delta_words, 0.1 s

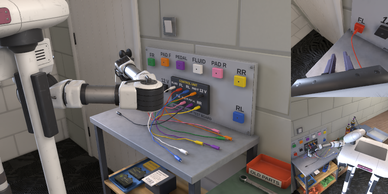R -108 449 1362, 1 71 70, 100 0 -2, 24. Camera 572, -2 34 94, 100 7 0

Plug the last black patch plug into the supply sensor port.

R left 13 down 11 near 20 ccw 11
